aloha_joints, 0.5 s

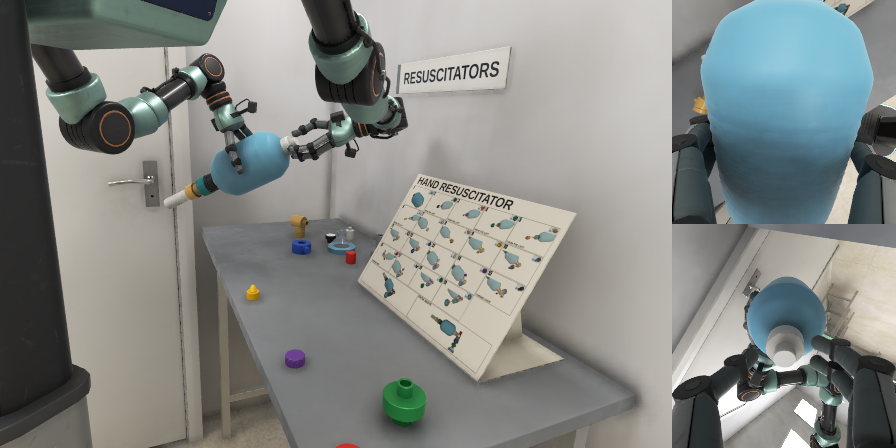R joints 52 -6 32 68 -97 136, 597 39 326, -24 92 -30, -75 -37 -55, 55, tips 0 -36 145, 12 36 147, -12 35 147. L joints 24 3 94 27 -104 22, 572 160 269, 20 -40 -89, -96 -24 -11, 117, tips 0 67 146, 12 -67 147, -12 -67 147. Torso joints 937. Base. Camera -306 -484 396, 88 40 -25, 42 -91 4
[0.422, 0.049, 1.647, 0.477, -1.820, 0.380, 0.93, 0.000, 0.067, 0.146, 0.012, -0.067, 0.147, -0.012, -0.067, 0.147, 0.903, -0.099, 0.562, 1.184, -1.699, 2.374, 0.43, 0.000, -0.036, 0.145, 0.012, 0.036, 0.147, -0.012, 0.035, 0.147, 0.937, 0.000, 0.000, 0.000]

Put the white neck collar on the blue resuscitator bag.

[0.423, 0.047, 1.650, 0.471, -1.824, 0.380, 0.81, 0.000, 0.018, 0.146, 0.012, -0.025, 0.149, -0.012, -0.026, 0.149, 0.909, -0.067, 0.585, 1.205, -1.735, 2.392, 0.44, 0.000, -0.037, 0.146, 0.012, 0.036, 0.147, -0.012, 0.036, 0.147, 0.937, 0.000, 0.000, 0.000]
